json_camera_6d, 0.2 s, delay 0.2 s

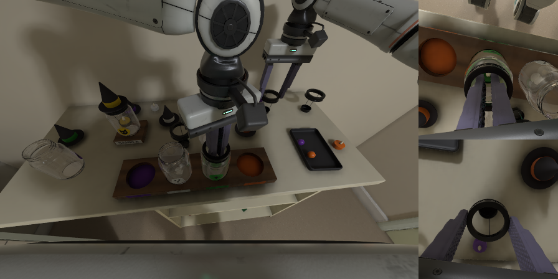R 226 -166 511, 0 62 79, -100 0 -1, 65. L 17 33 346, 0 61 79, -90 35 -27, 9. Base. Head 0 52. Camera 1307, 0 -61 -79
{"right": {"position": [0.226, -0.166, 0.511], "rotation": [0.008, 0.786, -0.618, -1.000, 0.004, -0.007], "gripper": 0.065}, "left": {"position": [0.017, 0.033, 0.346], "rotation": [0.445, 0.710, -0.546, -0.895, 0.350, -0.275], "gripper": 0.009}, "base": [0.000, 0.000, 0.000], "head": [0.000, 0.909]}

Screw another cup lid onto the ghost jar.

{"right": {"position": [0.195, -0.183, 0.445], "rotation": [0.411, 0.718, -0.561, -0.912, 0.321, -0.256], "gripper": 0.055}, "left": {"position": [0.004, 0.000, 0.300], "rotation": [0.515, 0.623, -0.589, -0.856, 0.407, -0.318], "gripper": 0.010}, "base": [0.000, 0.000, 0.000], "head": [-0.002, 0.907]}
